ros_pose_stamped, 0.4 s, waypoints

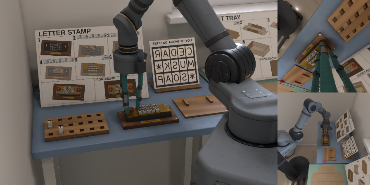R 521 -197 61, 0 0 -100, 79 61 0, 40. Base. Camera -56 813 658, 43 -80 -43, -89 -46 -2
pose: {position: {x: 0.5206, y: -0.1969, z: 0.0608}, orientation: {x: 0.442, y: 0.897, z: 0.000, w: 0.001}}
gripper: {position: 0.0401}
base: {forward: 0.0000, left: 0.0000, turn_left: 0.000}

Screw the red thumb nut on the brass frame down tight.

pose: {position: {x: 0.5202, y: -0.1979, z: 0.0613}, orientation: {x: 0.614, y: 0.789, z: 0.001, w: 0.001}}
gripper: {position: 0.0212}
